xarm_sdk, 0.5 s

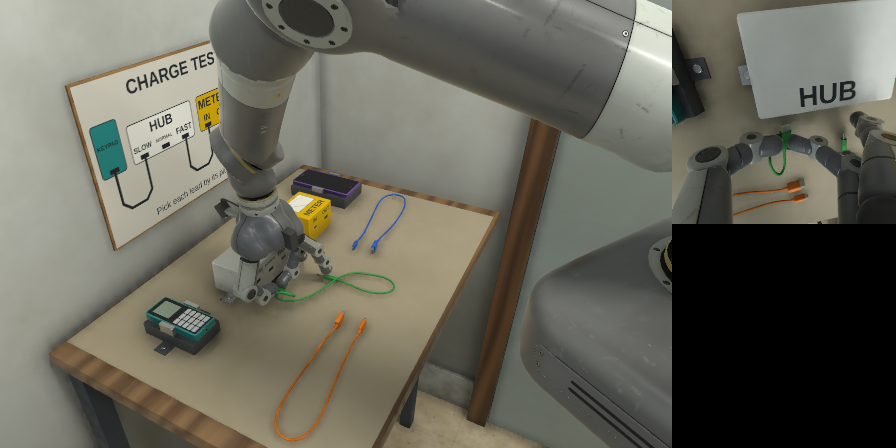R 568 235 33, 3 -10 -99, 35 -93 11, 5, tips 0 -13 157, 30 95 176, 0 15 163, -30 94 176. Base. Camera -57 481 591, 73 -42 -54, -51 -86 0
arm.set_servo_cartesian([567.9, 235.0, 32.5, 173.9, 0.3, 20.7])
arm.set_gripper_position(27)
arm.move_thumb(0.0, -13.4, 157.1)
arm.move_index(30.3, 94.5, 176.2)
arm.move_middle(0.0, 14.8, 162.7)
arm.move_ring(-30.3, 94.3, 176.4)
base.move(0.0, 0.0, 0.0)

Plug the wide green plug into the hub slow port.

arm.set_servo_cartesian([558.3, 218.0, 12.2, 172.4, 0.0, 30.9])
arm.set_gripper_position(0)
arm.move_thumb(0.0, 1.7, 148.0)
arm.move_index(30.3, 94.3, 176.3)
arm.move_middle(0.0, -16.2, 137.7)
arm.move_ring(-30.3, 94.2, 176.5)
base.move(0.3, 0.0, 0.0)
